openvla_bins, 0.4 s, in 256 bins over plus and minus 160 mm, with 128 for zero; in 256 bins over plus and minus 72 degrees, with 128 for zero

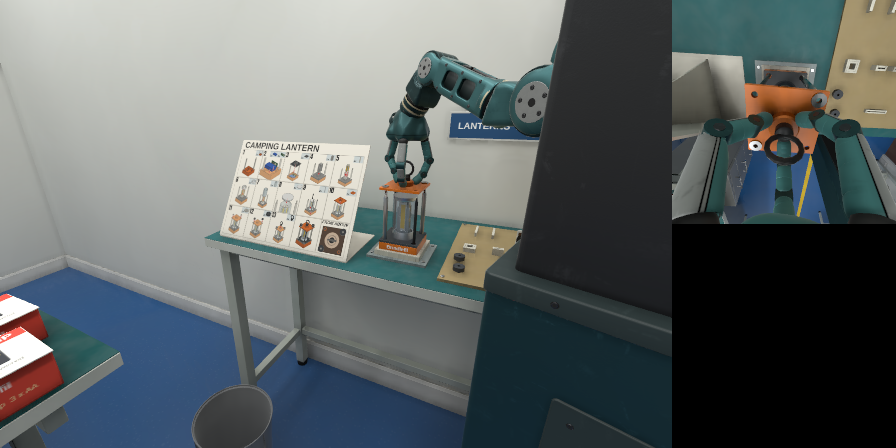R 167 -108 796, 2 94 35, 58 27 -77, 32, tips 0 -24 152, 21 12 152, -21 12 152. Base. Camera 370, -2 -94 -35

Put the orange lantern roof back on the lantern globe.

129 129 129 128 127 128 30 128 128 128 128 128 128 128 128 128 128 128 128
